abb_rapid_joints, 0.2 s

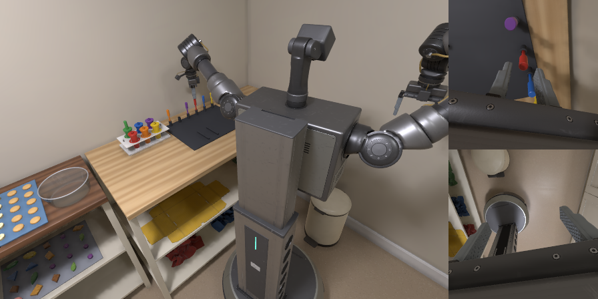R joints -31 140 54 119 -75 40 160, 427 -310 272, 0 0 -100, 0 -100 0, 110. L joints -23 123 -25 66 -52 47 43, 328 791 144, 0 0 -100, 63 78 0, 36. Torso joints 686. Base. Camera -635 -288 754, 60 54 -59, 63 -77 -7
T_ROB_R: MoveAbsJ [-31.3,140.3,54.1,118.6,-75.4,40.1,159.9], vmax, fine, tool0;
T_ROB_R: g_MoveTo 110.0;
T_ROB_L: MoveAbsJ [-23.0,122.9,-25.1,65.9,-52.1,47.3,43.4], vmax, fine, tool0;
T_ROB_L: g_MoveTo 35.8;
Set_torso [685.7];
Set_base [0.0,0.0,0.0];

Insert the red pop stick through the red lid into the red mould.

T_ROB_L: MoveAbsJ [-23.1,122.8,-25.0,65.8,-52.0,47.3,43.4], vmax, fine, tool0;
